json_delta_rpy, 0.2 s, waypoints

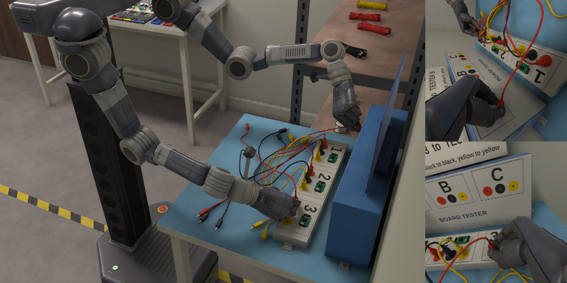R 621 -117 48, 23 73 -64, 96 -27 5, 0, tips 18 39 124, 17 59 126, 7 45 62, -10 43 56, -22 42 51. L 720 180 139, 68 11 -72, 11 96 25, 0, tips 21 -40 124, 16 -59 126, 7 -45 63, -10 -43 56, -22 -42 51. Base. Camera 850 -965 896, -39 70 -59, 89 45 -5

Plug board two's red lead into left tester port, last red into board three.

{"right": {"position": {"x": -2.8, "y": 2.0, "z": -12.3}, "rotation": {"roll": -0.4, "pitch": 1.4, "yaw": 0.5}, "thumb": {"thumb_x": 2.5, "thumb_y": 32.7, "thumb_z": -17.4}, "index": {"index_x": 7.0, "index_y": -37.2, "index_z": -21.0}, "middle": {"middle_x": -0.1, "middle_y": -0.2, "middle_z": 0.5}, "ring": {"ring_x": -0.1, "ring_y": 0.1, "ring_z": -0.3}, "little": {"little_x": 0.3, "little_y": -0.1, "little_z": 0.1}}, "left": {"position": {"x": 10.4, "y": 3.5, "z": 1.5}, "rotation": {"roll": 0.1, "pitch": -1.0, "yaw": 0.7}, "thumb": {"thumb_x": -0.5, "thumb_y": -34.0, "thumb_z": -19.0}, "index": {"index_x": 8.0, "index_y": 37.4, "index_z": -21.4}, "middle": {"middle_x": 0.0, "middle_y": -0.1, "middle_z": 0.0}, "ring": {"ring_x": -0.2, "ring_y": 0.5, "ring_z": 0.2}, "little": {"little_x": 0.5, "little_y": 0.4, "little_z": 0.3}}, "base": {"forward": 0.1, "left": 0.1, "turn_left": 0.0}}
